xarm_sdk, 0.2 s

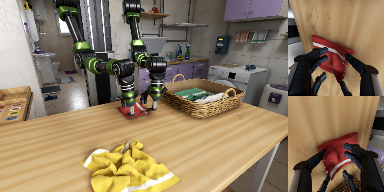R 557 -63 916, -48 17 -86, -87 4 49, 40, tips 0 -29 145, 12 28 147, -12 28 147. L 569 44 917, -49 -12 -86, 87 -4 -49, 40, tips 0 29 145, 12 -28 147, -12 -28 146. Base. Camera 1190 -361 1263, -79 49 -36, 53 85 0
right.set_servo_cartesian([557.0, -63.3, 916.4, 150.4, 7.2, -96.7])
right.set_gripper_position(268)
right.move_thumb(0.0, -29.2, 145.3)
right.move_index(11.5, 27.8, 146.7)
right.move_middle(-11.5, 27.8, 146.6)
left.set_servo_cartesian([568.7, 43.6, 916.7, -150.5, 6.8, 91.5])
left.set_gripper_position(268)
left.move_thumb(0.0, 29.0, 145.3)
left.move_index(11.5, -27.9, 146.6)
left.move_middle(-11.5, -27.9, 146.4)
base.move(0.0, 0.0, 0.0)

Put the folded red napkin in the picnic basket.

right.set_servo_cartesian([558.1, -63.3, 918.6, 150.4, 7.2, -96.7])
right.set_gripper_position(271)
right.move_thumb(0.0, -29.8, 145.2)
right.move_index(11.5, 27.5, 146.6)
right.move_middle(-11.5, 27.9, 146.5)
left.set_servo_cartesian([569.1, 44.1, 918.9, -150.6, 6.8, 91.4])
left.set_gripper_position(270)
left.move_thumb(0.0, 29.4, 145.4)
left.move_index(11.5, -27.9, 146.7)
left.move_middle(-11.5, -28.0, 146.3)
